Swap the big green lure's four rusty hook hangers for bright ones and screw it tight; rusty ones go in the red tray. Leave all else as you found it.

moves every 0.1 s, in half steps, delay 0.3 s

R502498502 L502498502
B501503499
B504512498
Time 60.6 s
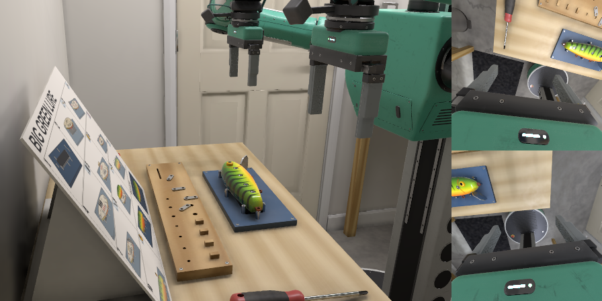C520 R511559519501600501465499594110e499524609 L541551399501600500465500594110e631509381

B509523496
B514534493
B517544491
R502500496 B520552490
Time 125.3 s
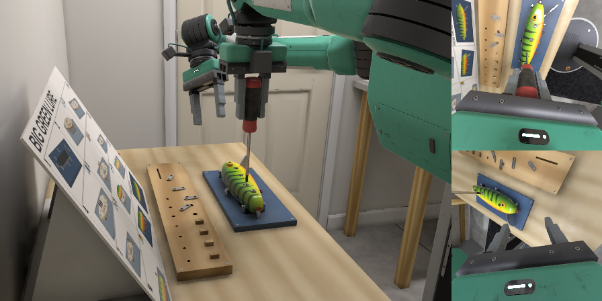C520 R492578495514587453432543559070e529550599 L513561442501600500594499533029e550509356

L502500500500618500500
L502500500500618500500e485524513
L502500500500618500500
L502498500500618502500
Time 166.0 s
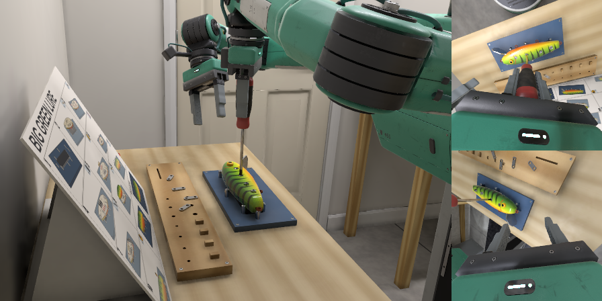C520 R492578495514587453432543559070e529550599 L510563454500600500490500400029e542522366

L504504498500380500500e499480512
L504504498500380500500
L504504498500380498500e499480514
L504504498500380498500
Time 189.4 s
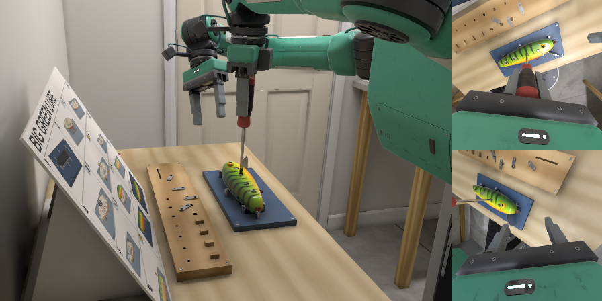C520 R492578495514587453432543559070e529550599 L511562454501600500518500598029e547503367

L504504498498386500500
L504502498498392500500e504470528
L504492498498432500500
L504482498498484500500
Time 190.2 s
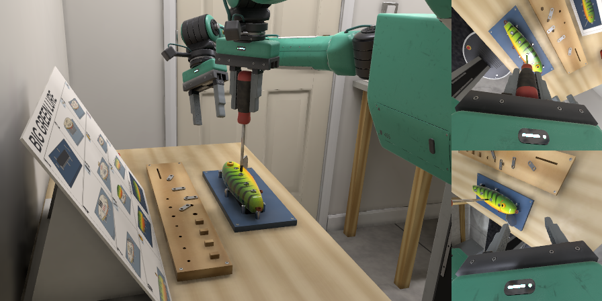C520 R492578495514587453432543559070e529550599 L511560454501600499416501554029e552490370

L502496504500616500500e473542510
L500496506500616500500
L501498508500616500500e475536518
L499500508500616500500e476536520
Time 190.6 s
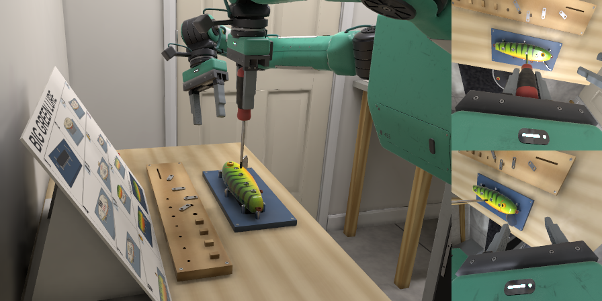C520 R492578495514587453432543559070e529550599 L511559455501600500472501596029e549497368

L499500510500616500500e476536522
L499500510500616500500e476536524
L499502510500616500500e478536522
L499502510500616502500e478536524
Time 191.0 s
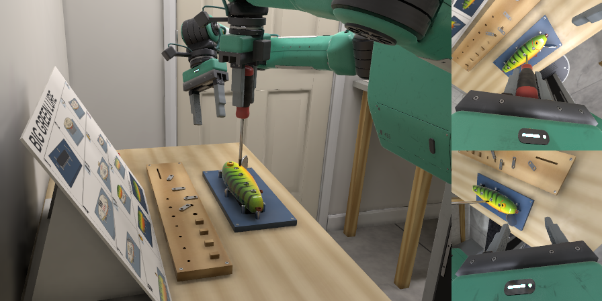C520 R492578495514587453432543559070e529550599 L510559456501600500555500583029e546504369

L501504512500616502500e480534524
L499504512500616500500e480532526
L499504510500616500500e482532524
L499506508500614500500e484530521
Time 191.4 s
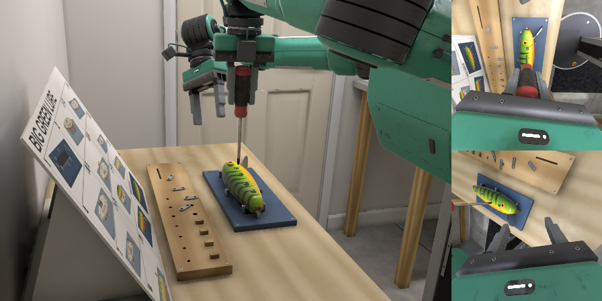C520 R492578495514587453432543559070e529550599 L509559459501600499599499511029e542510371

L501506508500614500500e486530519
L503506508500616500500e486528521
L502506506500616500500e488528519
L502506502500608502500
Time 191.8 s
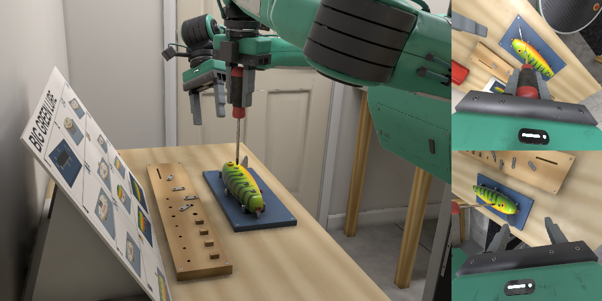C520 R492578495514587453432543559070e529550599 L508560462501600499565499424029e540516374

L502504500502568500500
L504500500502524500500
L504500498500504500500
L504500498
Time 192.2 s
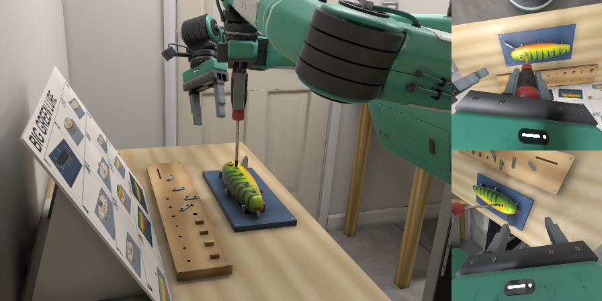C520 R492578495514587453432543559070e529550599 L508562463500600499490500400029e538521375

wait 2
L504502500
L504508500
L504510500
L504508498500494500500
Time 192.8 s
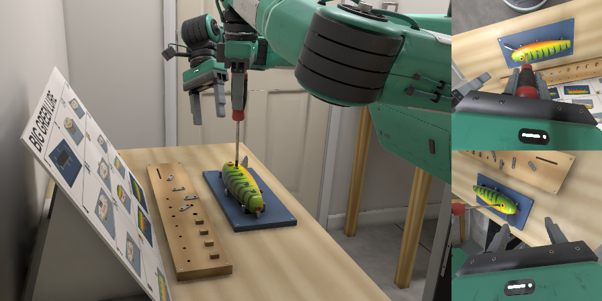C520 R492578495514587453432543559070e529550599 L508562463501600500486500401029e538522375

L504506498500456500500e497496510
L504506498500412500500
L504506498500392500500
L504504498500390500500e499488510
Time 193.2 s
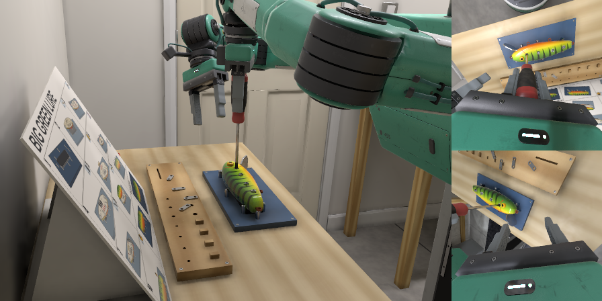C520 R492578495514587453432543559070e529550599 L508563463500600500488500401029e538523375

L504504498500388498500
L504504498500388498500e499486512
L504504498500388500500
L504504498500388500500e501484510
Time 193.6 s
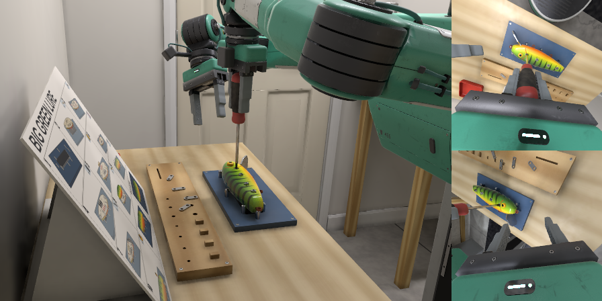C520 R492578495514587453432543559070e529550599 L508563463500600500557500418029e538520375

L504504498500388500500
L504504498500390500500
L504504498500390500500e501480514
L504504498500388500500
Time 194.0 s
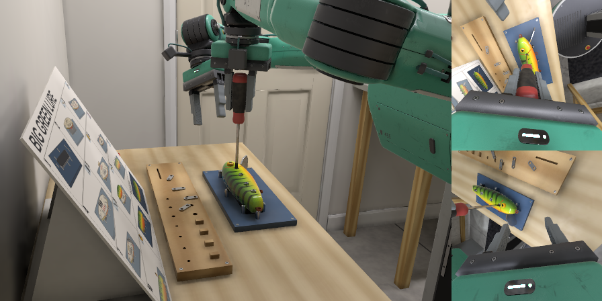C520 R492578495514587453432543559070e529550599 L508563463500600500597500477029e540515374

L504504498500388500500
L504504498498388500500e500478520
L504504498498388500500
L504504498498388500500e502476520
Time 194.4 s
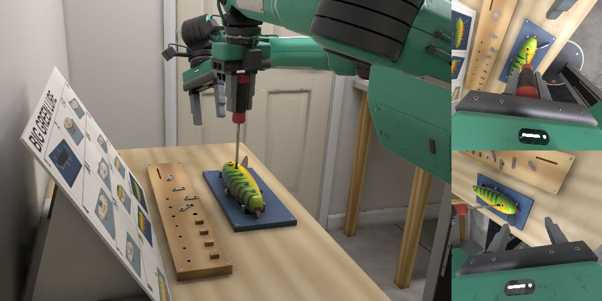C520 R492578495514587453432543559070e529550599 L508563463501600500577500564029e541510374

L504504498498390500500
L504504498498388500500e504474522
L504504498498388500500
L502504498498388500500e504472524
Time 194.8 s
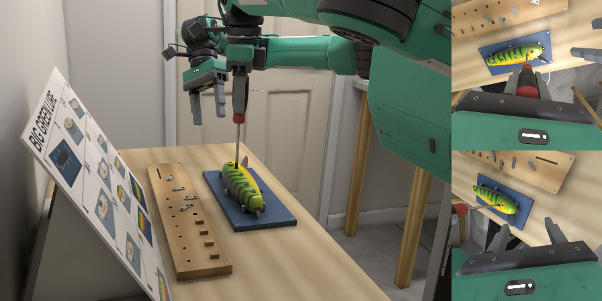C520 R492578495514587453432543559070e529550599 L508563463501600500504500600029e543504375

L502504498498390500500
L504502498498396500500e504474526
L504496498498434500500
L504488498498484500500
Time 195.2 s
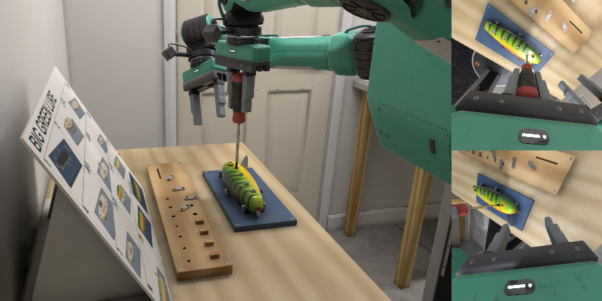C520 R492578495514587453432543559070e529550599 L508563463501600500428500570029e546497377

L504486498498546500500
L506492498500594500500e480534506
L504500498500614500500e478542502
L504500496500618500500
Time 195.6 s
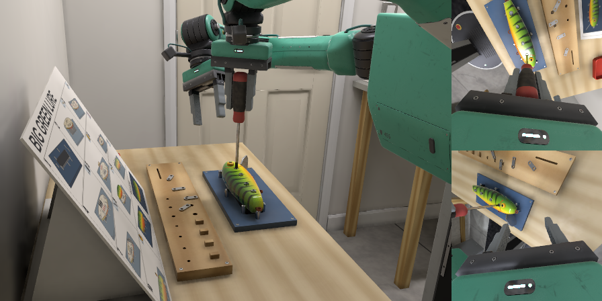C520 R492578495514587453432543559070e529550599 L508562463501600500404501529029e548492378

L504500496500620500500e478542504
L504500498500620500500
L504498498500618500500
L502500498500618500500e483538509
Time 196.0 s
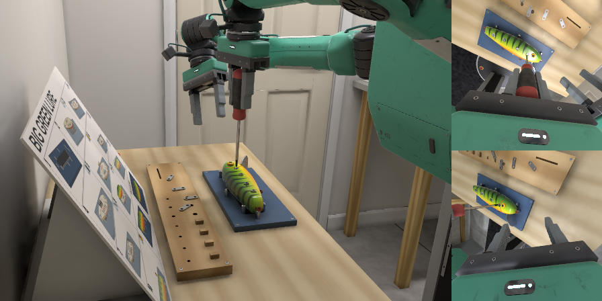C520 R492578495514587453432543559070e529550599 L509562463501600499453501588029e545499376

L502500498500618500500
L502500498498618500500
L502500498498618500500e485530513
L502500498500618500500
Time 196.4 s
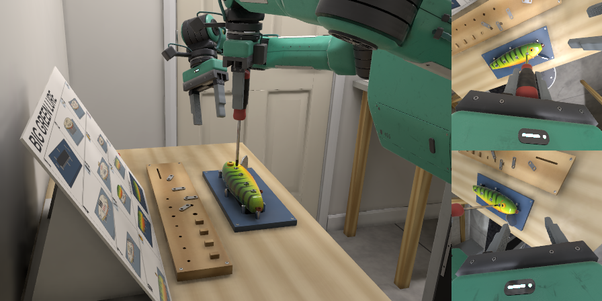C520 R492578495514587453432543559070e529550599 L509562463501600500539500592029e542506374

L502500500500618500500
L502500500500618500500e487528513
L502500500500618500500
L502498500500618500500
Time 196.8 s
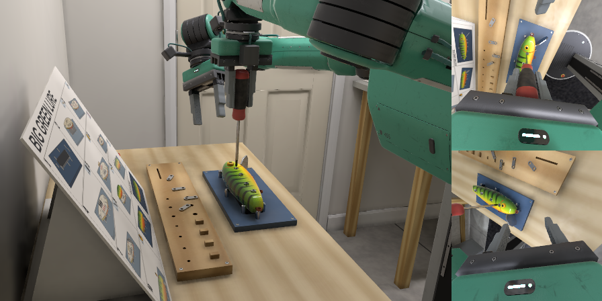C520 R492578495514587453432543559070e529550599 L508561463501600499596500528029e540512374

L502500500500620500500e489526515
L502500500500618500500
L504500498500618500500e491522513
L504500500500618500500
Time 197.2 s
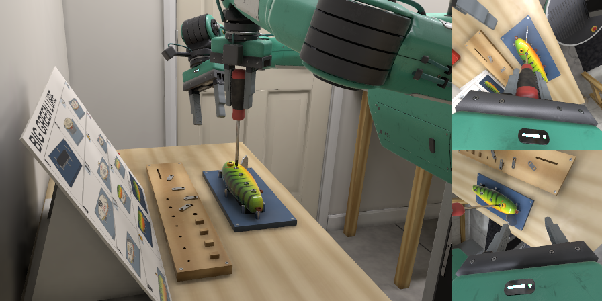C520 R492578495514587453432543559070e529550599 L508562463501600499588499452029e539518375

L504498500502620500500e491520515
L504500500502612500500
L502500500500568502500
L504498500500524502500
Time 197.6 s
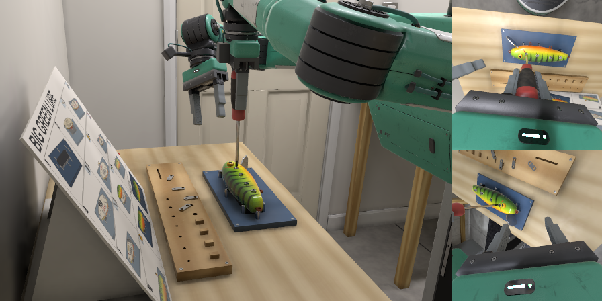C520 R492578495514587453432543559070e529550599 L508562463501600499518499402029e538522375

L504498500500504500500
hold
hold
L504504498
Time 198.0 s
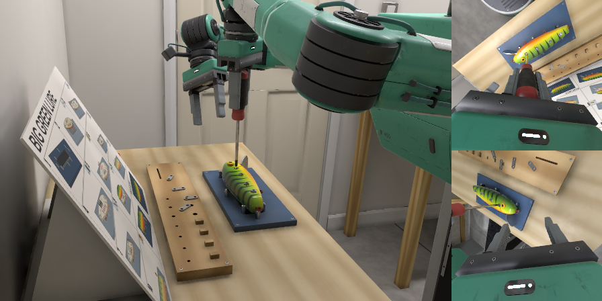C520 R492578495514587453432543559070e529550599 L508562463500600500455500411029e537524376

L504508498
L502510498
L502508498500492500500
L504506498500452500500e497498510
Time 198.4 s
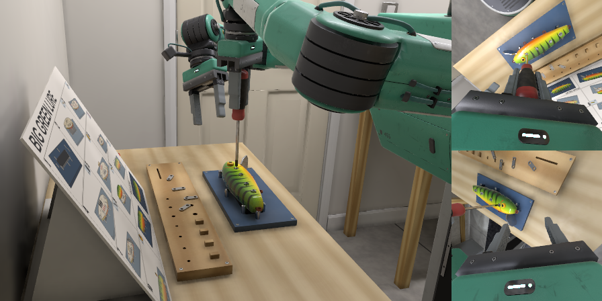C520 R492578495514587453432543559070e529550599 L508562463501600500455500411029e537524376

L504504496500406500500
L504504498500384500500e499488510
L504504498500382500500
L504504498500380498500
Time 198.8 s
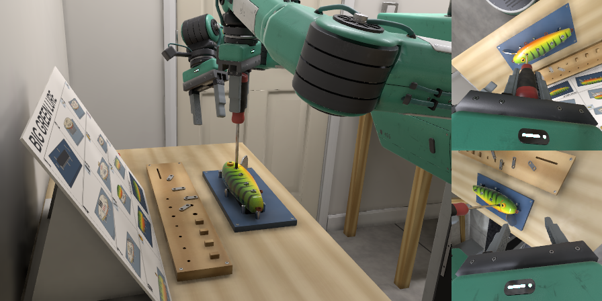C520 R492578495514587453432543559070e529550599 L508563463501600500469500405029e537525375

L504504498500380498500e499486510
L504504498500380500500
L504504498500380500500
L504504498500380500500e499484514
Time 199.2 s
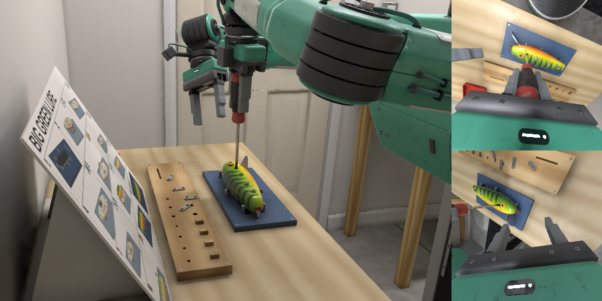C520 R492578495514587453432543559070e529550599 L508563463500600500553500415029e538522375

L504504498500380500500
L504504498500380500500e501480512
L504504498500380500500
L502504498500380500500
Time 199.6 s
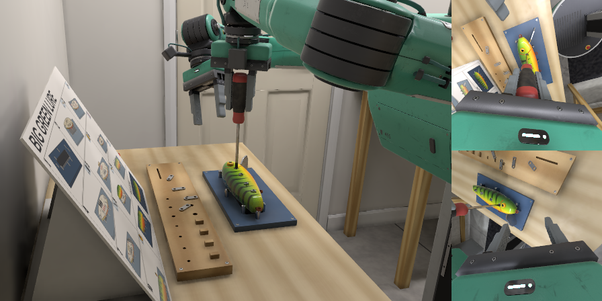C520 R492578495514587453432543559070e529550599 L508563463500600500599500487029e539517374

L502504498500380500500e501478516
L502504498500380500500
L504504498498380502500
L504504498498380502500e502474520
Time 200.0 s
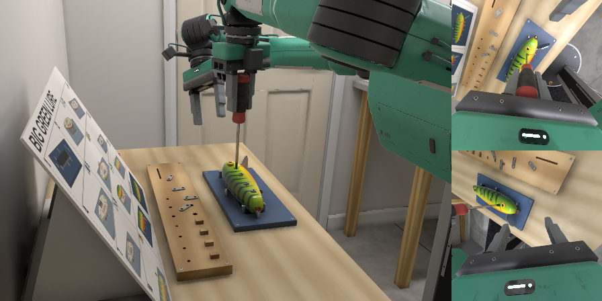C520 R492578495514587453432543559070e529550599 L508563463501600500579500561029e541512374

L502504498498380500500
L502504498498378500500e504472522
L504504498498380500500
L504504498498380500500e506470524
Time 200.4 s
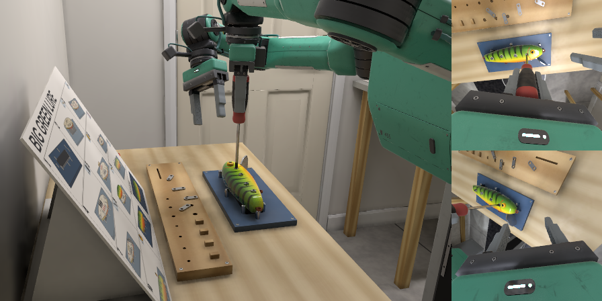C520 R492578495514587453432543559070e529550599 L508563463501600500492500600029e543505375

L504502498498388500500
L504494498498428500500
L504488498498482500500
L504488496500546500500
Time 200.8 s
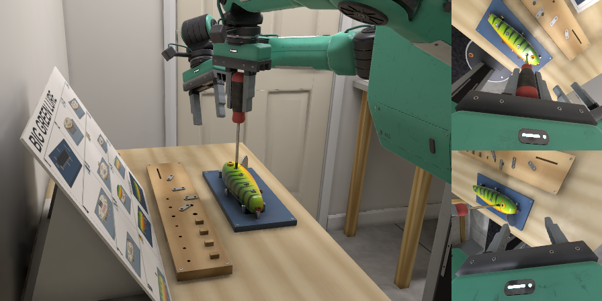C520 R492578495514587453432543559070e529550599 L508563463501600500417501556029e545498377

L504494498500594500500e482532505
L504500498500614500500
L504500498500616500500e478540506
L504500498500618500500
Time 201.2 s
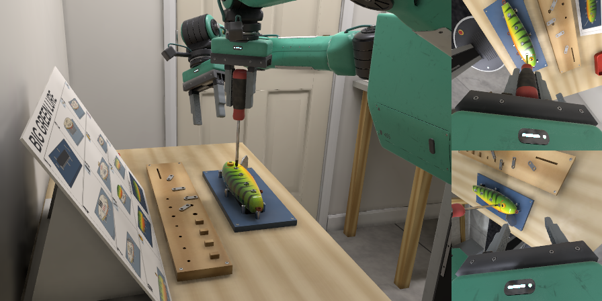C520 R492578495514587453432543559070e529550599 L508561463501600499409501542029e546496377

L504500498500618500500
L504500496500618500500e483538509
L502500496500618500500
L502500498500618500500e485532511
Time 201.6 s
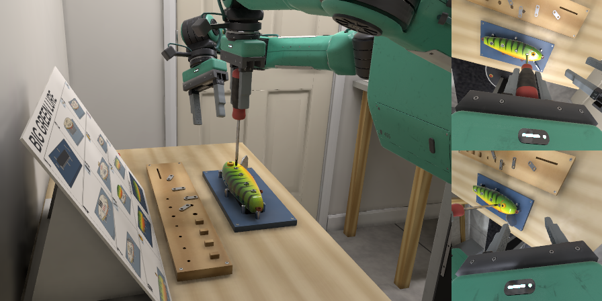C520 R492578495514587453432543559070e529550599 L508561463501600499463501593029e543503375

L502500500500620500500
L502498500500620500500
L504500498500618500500e487528513
L502500498500618502500
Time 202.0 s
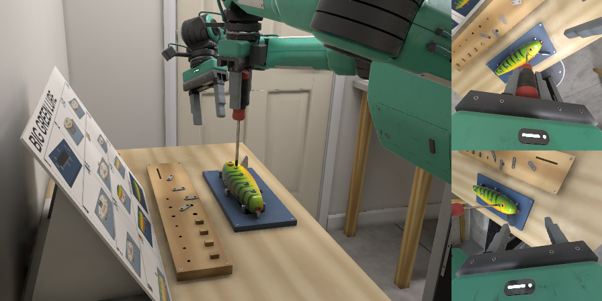C520 R492578495514587453432543559070e529550599 L508562463501600500558500581029e541510374

L502500498500618502500
L502500500500618500500e489526515
L502500500500618500500
L502498500500618500500
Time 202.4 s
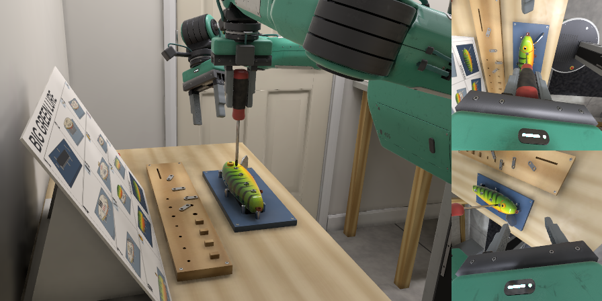C520 R492578495514587453432543559070e529550599 L508561463501600500599499517029e540515374

L502498500500618500500e489522517
L504500500500618500500
L504500500500620502500e491518515
L504500500500620502500e495502512
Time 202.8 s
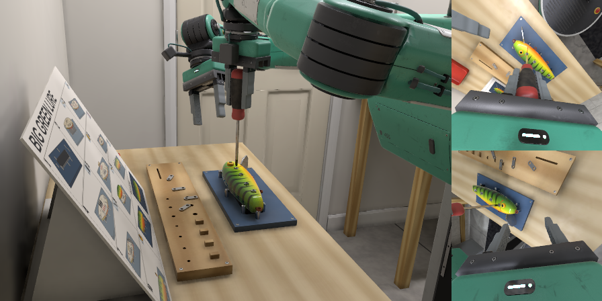C520 R492578495514587453432543559070e529550599 L508561463501600500567499426029e538521375

L504498500500610500500e499486512
L504498500500568500500
L502500500500526500500
hold
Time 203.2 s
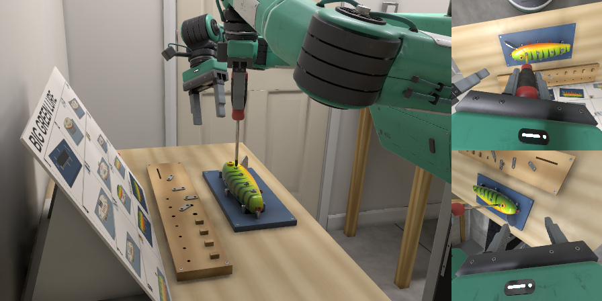C520 R492578495514587453432543559070e529550599 L508562463500600500484500401029e538522376

hold
L504504498
L506508498
L504510498
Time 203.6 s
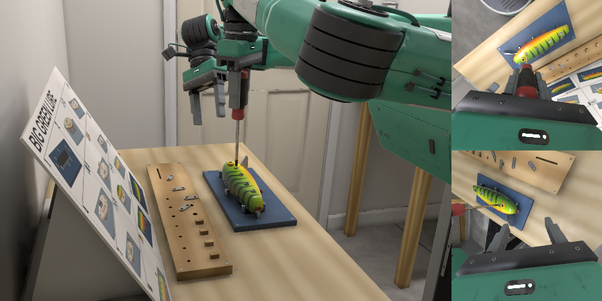C520 R492578495514587453432543559070e529550599 L508562464501600499455500411029e538521376

L504508498502492500500
L504506498500450500500e497492512
L504506498500406500500
L504504496500386500500
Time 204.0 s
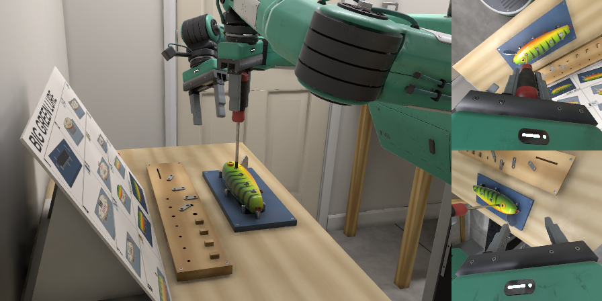C520 R492578495514587453432543559070e529550599 L508563464501600500455500411029e538522375

L504504496500382500500e499486512
L504504498500380498500
L504504498500380498500e499482514
L504504498500380500500
